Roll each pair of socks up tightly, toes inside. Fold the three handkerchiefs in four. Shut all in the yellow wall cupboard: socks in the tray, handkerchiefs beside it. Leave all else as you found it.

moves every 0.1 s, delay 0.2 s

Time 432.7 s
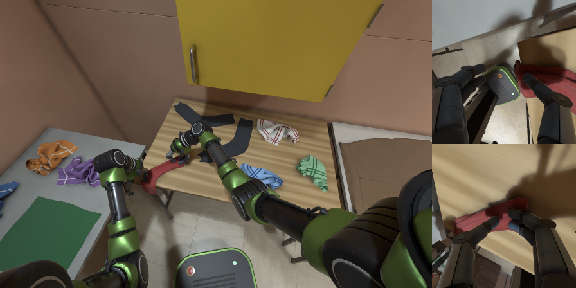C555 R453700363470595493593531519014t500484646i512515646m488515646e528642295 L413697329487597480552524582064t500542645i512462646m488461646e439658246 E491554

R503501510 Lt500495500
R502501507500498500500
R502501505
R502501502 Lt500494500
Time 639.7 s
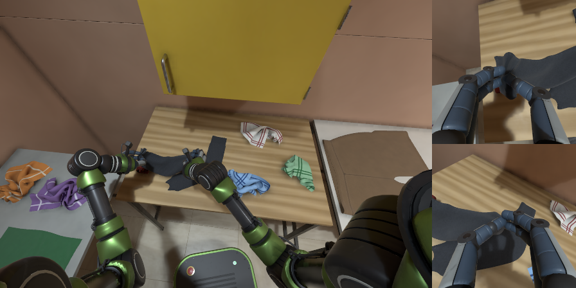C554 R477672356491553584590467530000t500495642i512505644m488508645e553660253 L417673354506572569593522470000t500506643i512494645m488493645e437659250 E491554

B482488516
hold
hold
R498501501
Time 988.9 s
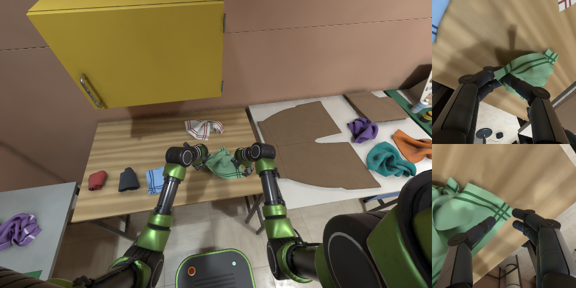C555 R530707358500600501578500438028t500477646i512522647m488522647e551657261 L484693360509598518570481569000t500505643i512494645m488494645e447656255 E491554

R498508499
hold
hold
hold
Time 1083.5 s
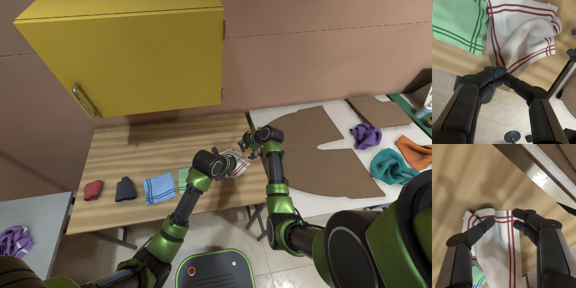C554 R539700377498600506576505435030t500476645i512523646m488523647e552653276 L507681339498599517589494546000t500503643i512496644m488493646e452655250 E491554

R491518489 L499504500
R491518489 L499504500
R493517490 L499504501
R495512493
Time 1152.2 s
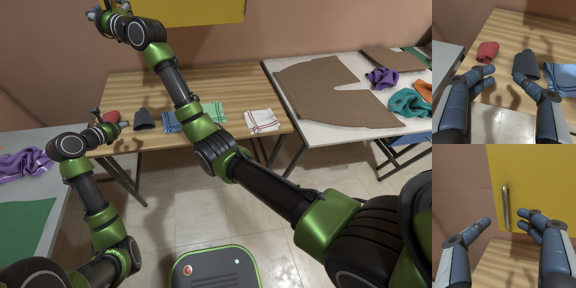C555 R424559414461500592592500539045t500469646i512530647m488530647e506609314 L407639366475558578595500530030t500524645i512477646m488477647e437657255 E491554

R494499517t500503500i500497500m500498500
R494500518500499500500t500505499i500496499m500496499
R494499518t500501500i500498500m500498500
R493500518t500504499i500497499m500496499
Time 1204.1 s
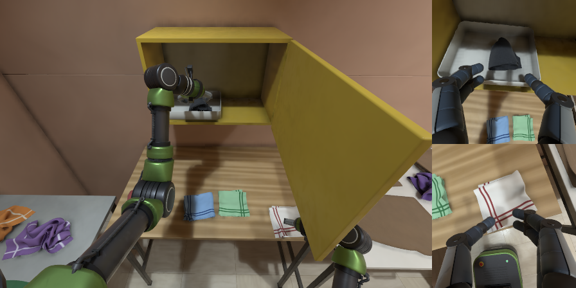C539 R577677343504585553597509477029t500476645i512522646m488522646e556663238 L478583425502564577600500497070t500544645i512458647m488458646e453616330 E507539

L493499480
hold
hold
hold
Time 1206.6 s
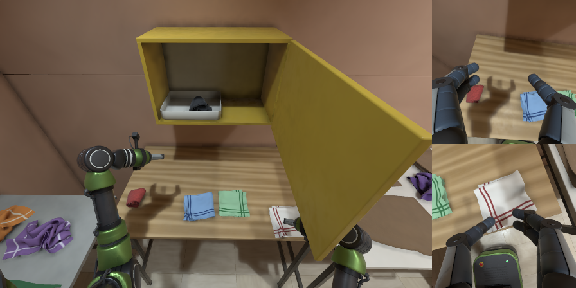C539 R577677344504585553597509477029t500476645i512522646m488522646e556663238 L430629388500565576600500500085t500552645i512450647m488450646e432654288 E507539

L468547485498499500500
L469546484498500500500t500502500i500498500m500498500
L470546484498500501500
L471545484498500501500
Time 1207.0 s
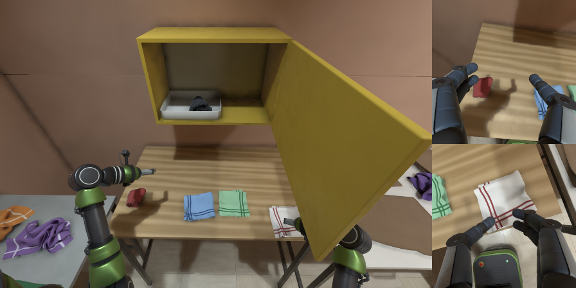C539 R577677344504585553597509477029t500476645i512522646m488522646e556663238 L419645383500567574600500500088t500553645i512448647m488448646e431658278 E507539

L473544485498500500500i500499500
L475543486498499500500t500501500i500499500m500499500
L477541486498499500500
L478540487t500501500i500499500m500498500
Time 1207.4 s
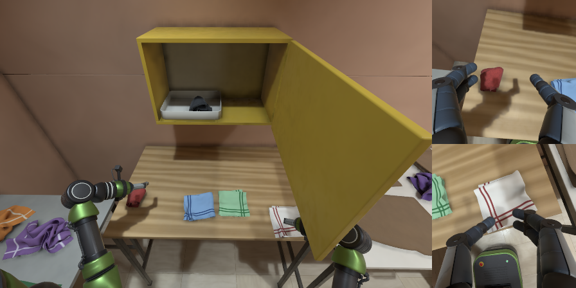C539 R578677344504585553597509477029t500476645i512522646m488522646e556663239 L409660378500568573600500500091t500555645i512447647m488447646e431660271 E507539

L479538487498500500500t500501500i500499500
L482534488m500499500
L488523491
L494512495
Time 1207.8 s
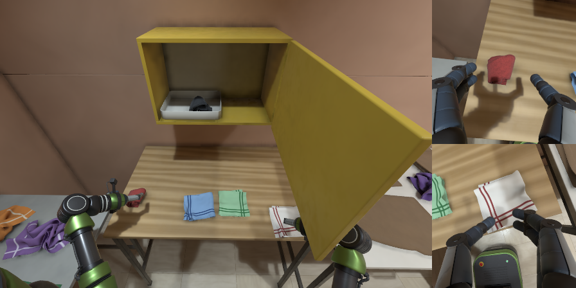C539 R578677344504585553597509477029t500476645i512522646m488522646e556663239 L401674374500570572600500501093t500555645i512446647m488445646e432661267 E507539

hold
hold
hold
hold
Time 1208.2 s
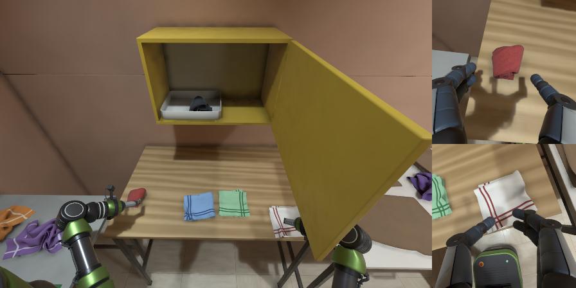C540 R580678340504585553597509478029t500476645i512522646m488522646e559664235 L400681368500570571600500501093t500556645i512446647m488445646e434662262 E507539

hold
hold
L501498499
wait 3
L501503503
L501507506
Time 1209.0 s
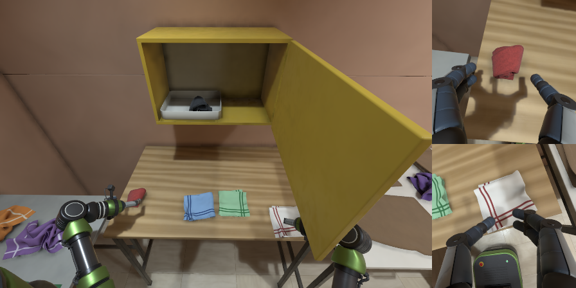C539 R578677344504585553597509477029t500476645i512522646m488522646e556663239 L398680372500570571600500501093t500556645i512446647m488445646e432661266 E507539

L501510509
L500512511
L500513512500501500500
L500514513
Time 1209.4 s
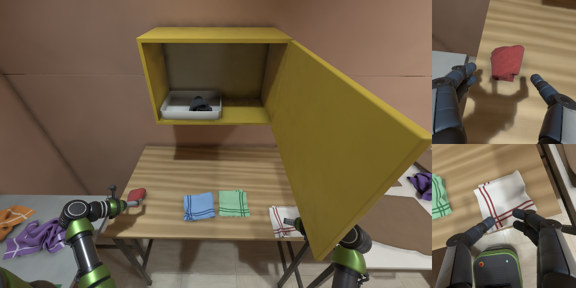C539 R578677344504585553597509477029t500476645i512522646m488522646e556663239 L398682375500570571600500501093t500556645i512446647m488445646e431661267 E507539

L500514513
L501514513
L501513512
L501512512500500501500
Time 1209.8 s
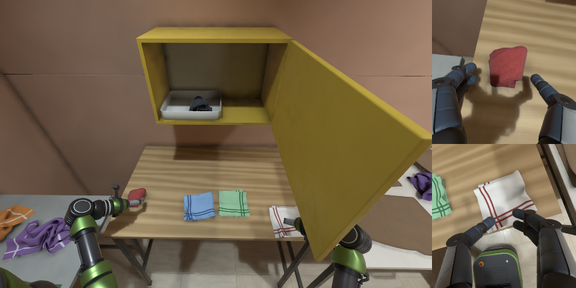C539 R578677344504585553597509477029t500476645i512522646m488522646e556663239 L398687379501571571600500500093t500556645i512446647m488445646e430660269 E507539

L500512510
L500511509
L500507506500501500500
hold
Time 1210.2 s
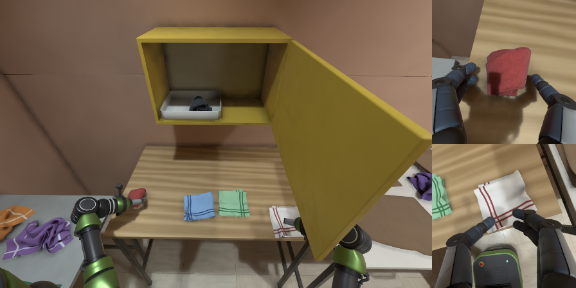C539 R578677344504585553597509477029t500476645i512522646m488522646e556663239 L398692383500571571600500500093t500556645i512446647m488445646e429659272 E507539

hold
Lt500498500i500502500m500503500
Lt500496500
Lt500498500m500502500
hold
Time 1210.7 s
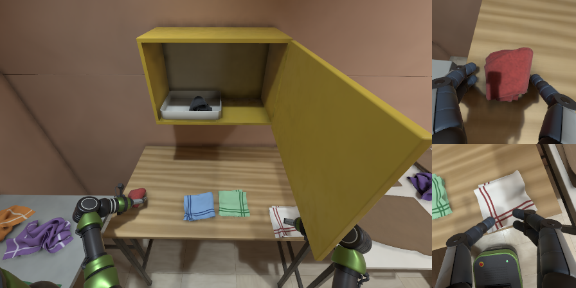C539 R578677344504585553597509477029t500476645i512522646m488522646e556663238 L399693385501571571600500499092t500555645i512446647m488446646e428659273 E507539

Lt500498500i500503500m500503500
Lt500496500i500502500
Lt500498500i500502500
Lt500496500i500502500m500503500
Li500504500m500503500
Lt500497500i500502500
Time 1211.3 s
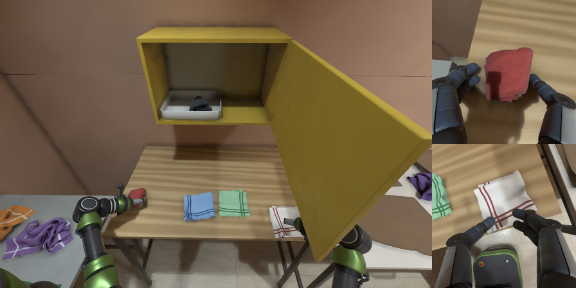C539 R578677344504585553597509477029t500476645i512522646m488522646e556663239 L398693384501571571600500499082t500550645i512450647m488451646e428659274 E507539

Lt500493500i500505500m500506500
Lt500499500i500500499m500501500
Lt500496500i500503500m500503500
Lt500501500i500502500
Lt500497500i500505500m500504500
Lt500497500i500502500m500503500
Lt500493500i500504500m500505500
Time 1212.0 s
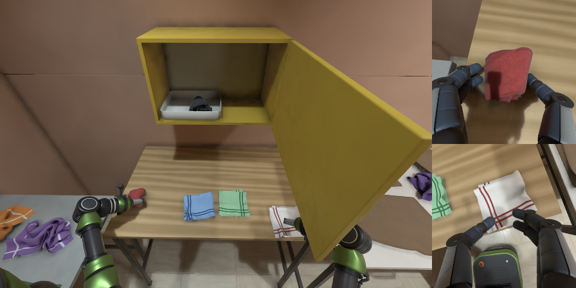C539 R578677344504585553597509477029t500476645i512522646m488522646e556663239 L398693384501571571600500499073t500545645i512455647m488455646e428659273 E507539

Lt500498500i500502500m500502500
Lt500498500i500504500m500503500
Lt500497500
Lt500493499i500505500m500505500
Lt500491499i500506500m500506500
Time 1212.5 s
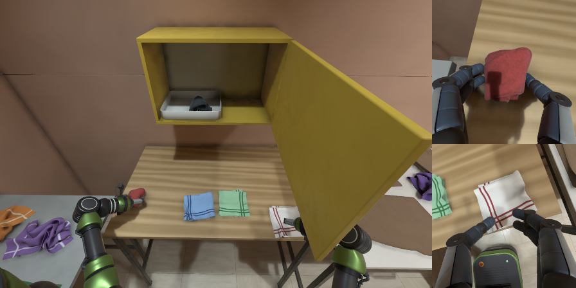C539 R578677344504585553597509477029t500476645i512522646m488522646e556663239 L398693384501571571600500499064t500540645i512459646m488460646e428659273 E507539

Lt500492499i500506500m500507500
Lt500494500i500506500m500506500
Lt500495500i500505500m500506500
hold
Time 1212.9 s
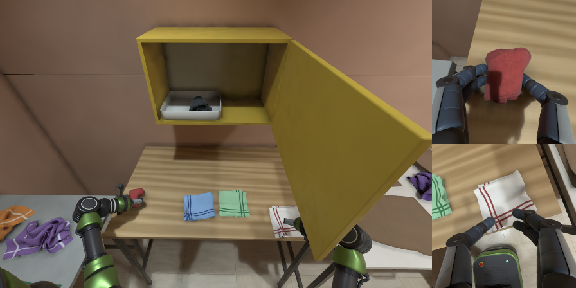C539 R578677344504585553597509477029t500476645i512522646m488522646e556663239 L398693385501571571600500499049t500531644i512465647m488466646e428659273 E507539

Lt500497500i500504500m500504500
hold
Lt500497500i500504500m500504500
Lt500495499i500505499m500505499
Lt500494499i500505499m500505499
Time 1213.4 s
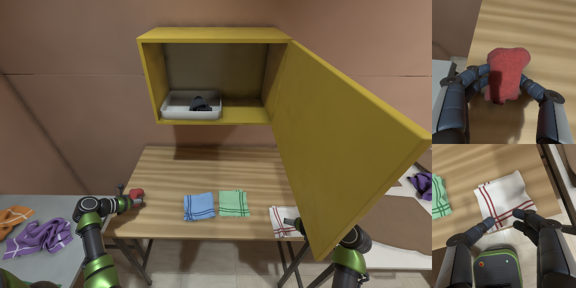C539 R578677344504585553597509477029t500476645i512522646m488522646e556663239 L398693385501571571600500499039t500527645i512470647m488471646e428659273 E507539

Lt500494499i500505499m500506499
Lt500495499i500504499
Lt500496499i500504499m500505499
Lt500496500i500504500
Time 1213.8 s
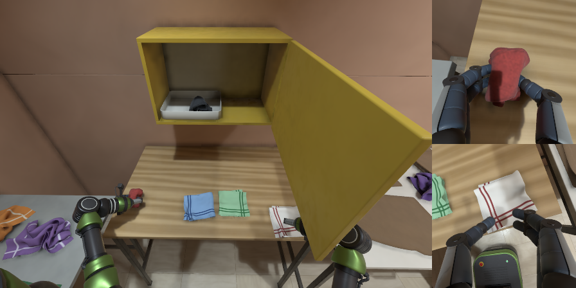C539 R578677344504585553597509477029t500476645i512522646m488522646e556663239 L398693385501571571600500499029t500521644i512475646m488476646e428659273 E507539

Lt500497500m500504500
Lt500497500i500503500
Lt500497500i500504500m500504500
Lt500496499m500504499
Li500504499m500504499
Lt500498500
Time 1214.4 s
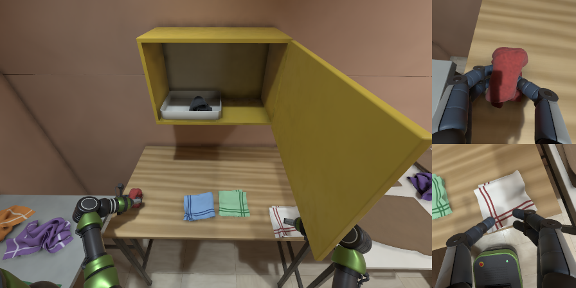C539 R578677344504585553597509477029t500476645i512522646m488522646e556663239 L398693385501571571600500499019t500516644i512480646m488481646e428659274 E507539

Lt500500501i500501500m500501500
Lt500501501
Li500500501m500500501
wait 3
Lt500500501
Lt500498499i500502499m500503499
Lt500497499
hold
L501498500t500499500
L501493500t500498500i500502500
L501486500
L501480500
L501477500t500499500
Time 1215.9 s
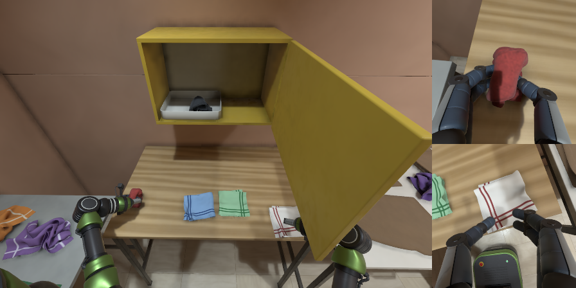C539 R578677344504585553597509477029t500476645i512522646m488522646e556663239 L399693385501571571600500499017t500516645i512481646m488482646e428659274 E507539

L502475501i500501500m500501500
L503474501500499500500
L505473502501499500500t500499500
L507472503t500499500
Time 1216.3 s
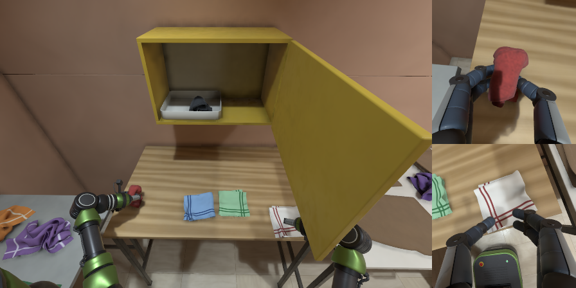C539 R578677344504585553597509477029t500476645i512522646m488522646e556663239 L399686385501571571600500499017t500516645i512481647m488483646e428658274 E507539

L509472504501499500500t500499500
L510472504t500499500m500501500
L512472505501499500500
L513473505501499500500
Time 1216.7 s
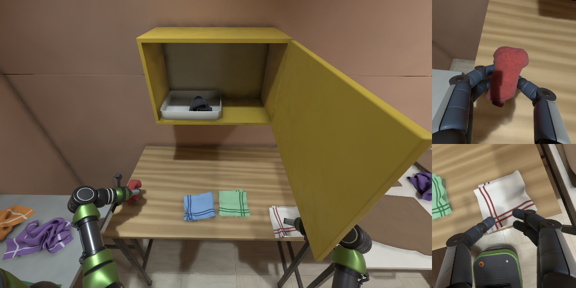C539 R578677344504585553597509477029t500476645i512522646m488522646e556663239 L401677386500570571600500500018t500516645i512481647m488482646e428658275 E507539

L514475506
L515476506501499500500
L515478506
L514480506501499500500
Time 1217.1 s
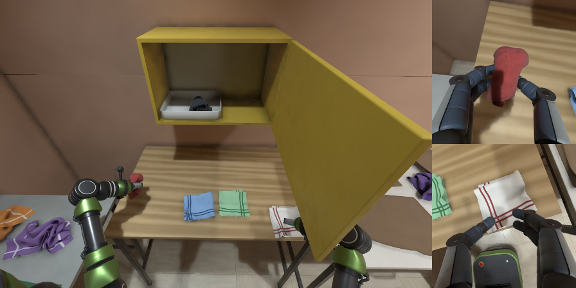C539 R578677344504585553597509477029t500476645i512522646m488522646e556663238 L405669388499570572600500501018t500516646i512481647m488482646e429658277 E507539

L512485504
L507490502
hold
hold
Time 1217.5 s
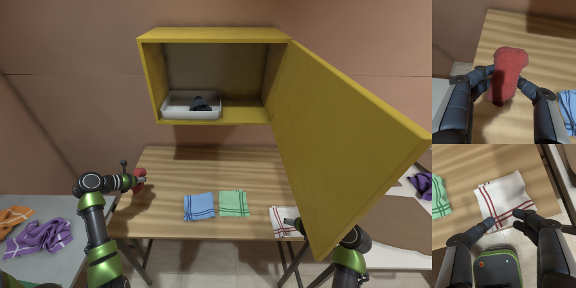C539 R578677344504585553597509477029t500476645i512522646m488522646e556663238 L409662390498569572600500502018t500516646i512481647m488482646e429657279 E507539

hold
hold
hold
hold
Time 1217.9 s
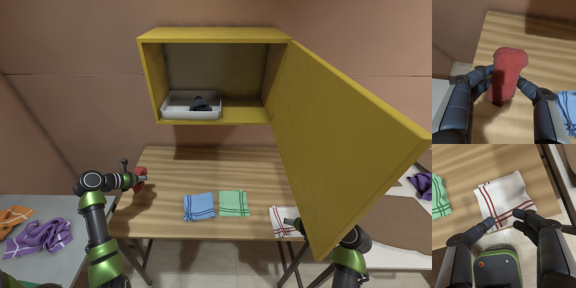C539 R578677344504585553597509477029t500476645i512522646m488522646e556663238 L410661390498569572600500502018t500516646i512481647m488482646e429657279 E507539

L501498499
L505492500500499500500
L510485502501499500500
L514478503
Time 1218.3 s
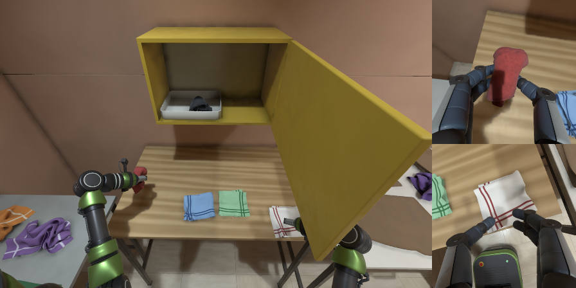C539 R577677344504585553597509477029t500476645i512522646m488522646e556663238 L410661390498569572600500502018t500516646i512481647m488482646e429657279 E507539

L516476504501499500500
L516474504502498500500
L517474504
L518472504502498500500
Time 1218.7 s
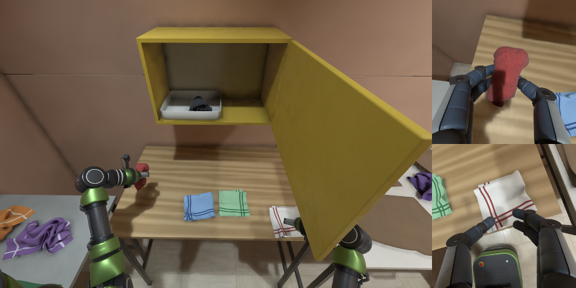C539 R578677344504585553597509477029t500476645i512522646m488522646e556663238 L414656392497569573600500503018t500516646i512481647m488482646e430657281 E507539

L519471505
L520470505502499500500
L520470505502499500500
L520469504502498500500
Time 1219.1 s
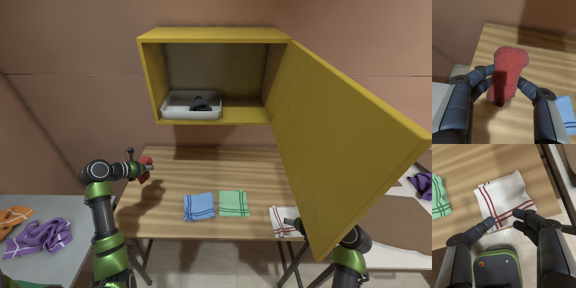C539 R578677344504585553597509477029t500476645i512522646m488522646e556663238 L419647393496567574600500505018t500516646i512481647m488482646e431656283 E507539

L520469505502498500500
L521467505502498500500
L522468505502498500500
L523467505502498500500
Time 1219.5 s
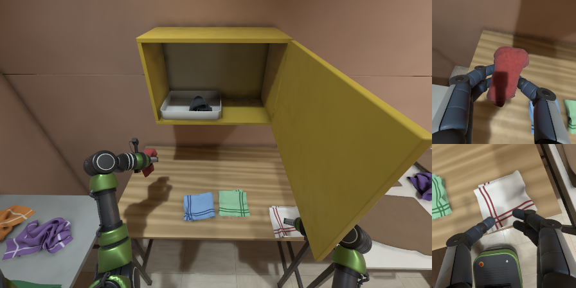C539 R577677344504585553597509477029t500476645i512522646m488522646e556663238 L426637395494566575600500507018t500516646i512481647m488482646e432654288 E507539

L523467504503498500500
L523466504
L523465504503498500500
L524464504503498500500
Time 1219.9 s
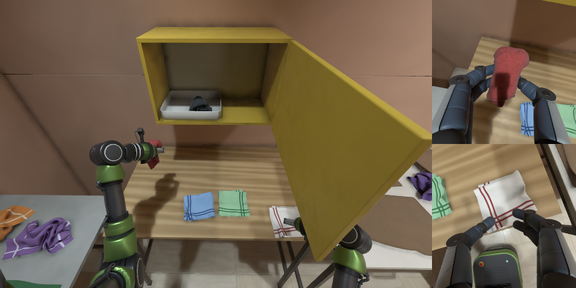C539 R577677344504585553597509477029t500476645i512522646m488522646e556663238 L433627397493564576600500510018t500516646i512481647m488482646e434652293 E507539

L524464504503498500500
L524464504503498500500
L524464504503498501500
L525464504503498501500
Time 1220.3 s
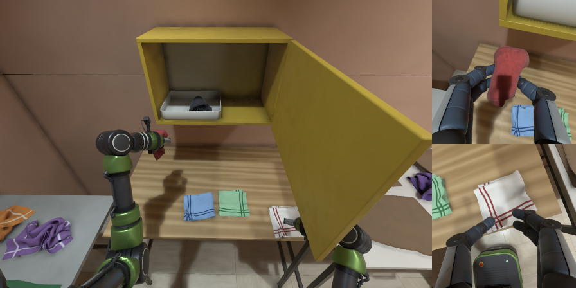C539 R577677344504585553597509477029t500476645i512522646m488522646e556663238 L441615399491562578599500512018t500516646i512481647m488482646e437648300 E507539

L525464504503498501500
L526466505503498500500
L526466506503498500500
L527466507503498500500
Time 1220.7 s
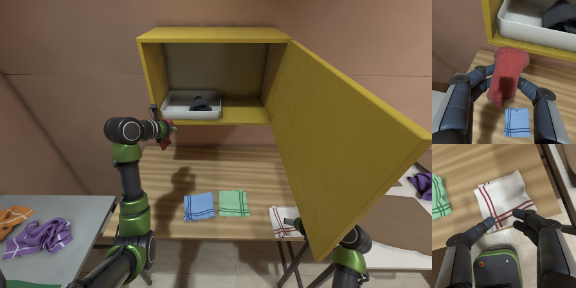C539 R577677344504585553597509477029t500476645i512522646m488522646e556663238 L449604401489559580599500514018t500516646i512481647m488482646e441643307 E507539

L529466508502498500500
L531465510502498500500
L533465512502498500500
L532466514
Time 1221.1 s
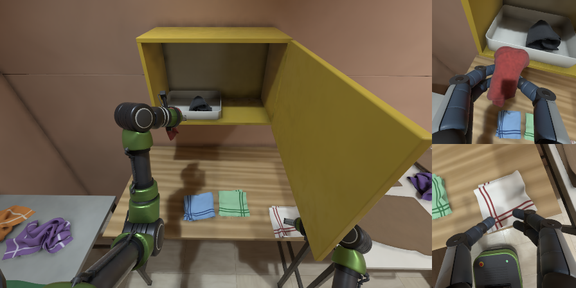C539 R577677343504585553597509477029t500476645i512522646m488522646e556663238 L458593403487557581599500516018t500516646i512481647m488482646e447637314 E507539

L530470516502498501500
L523477519
L516485522
L507491527501499500500
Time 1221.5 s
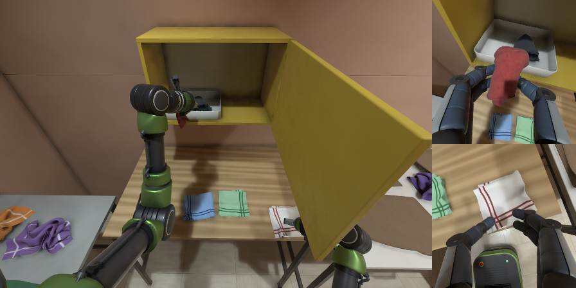C539 R577677343504585553597509477029t500476645i512522646m488522646e556663238 L468582408485556582598500519018t500516645i512481647m488482646e454628322 E507539

L500496532
L496498537500499499500
L494499539
L494499540499499500500
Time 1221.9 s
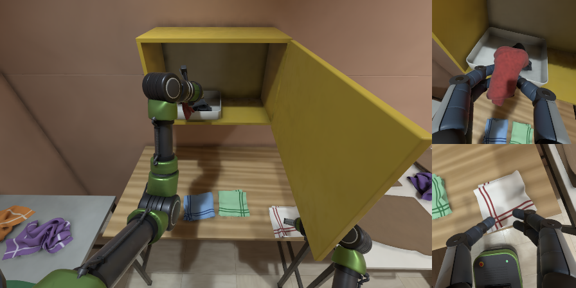C539 R577677343504585553597509477029t500476645i512522646m488522646e556663238 L472578417483555582598500520018t500516645i512481647m488482646e457622326 E507539

L494499539499499500500
L495500537498498499500
L495501536498499499500
L496503534498499499500
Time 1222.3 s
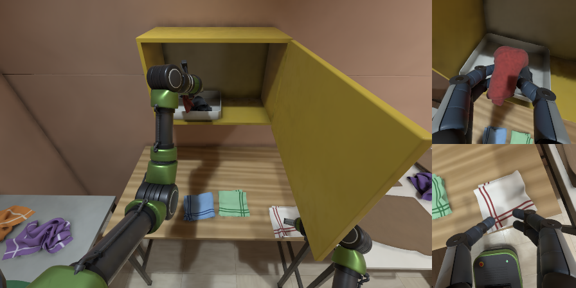C539 R577677343504585553597509477029t500476645i512522646m488522646e556663238 L470578430482556581598500521018t500516645i512481647m488482646e456615330 E507539

L496504533497499499500
L497507531496499499500
L497509528495499499500
L497514524495498499500
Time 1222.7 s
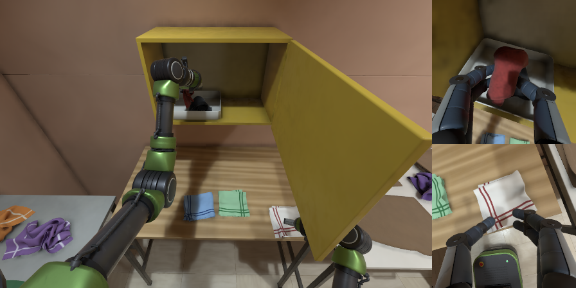C539 R577677343504585553597509477029t500476645i512522646m488522646e556663238 L469579442482559578597500523018t500516645i512481647m488482646e455607334 E507539

L497518519494498498500
L497522514494498498500
L497523508493498498500
L498516503
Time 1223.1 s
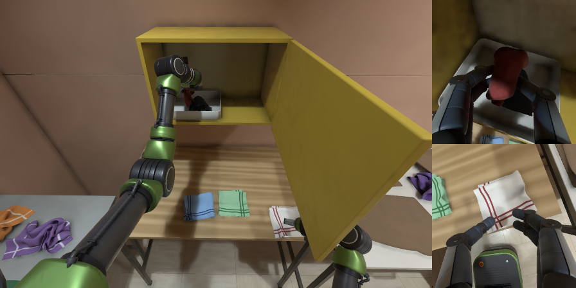C539 R577677343504585553597509477029t500476645i512522646m488522646e556663238 L468584451481564574597500525018t500516645i512481647m488482646e454600337 E507539

L499508500
hold
hold
hold
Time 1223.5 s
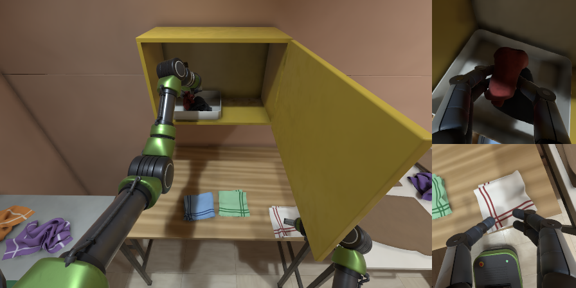C539 R577677343504585553597509477029t500476645i512522646m488522646e556663238 L468590454481569570596500526018t500516645i512481647m488482646e454598338 E507539

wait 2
L497501499500499500500
L494502499
L491503499
L491504499500499500500
L490505499
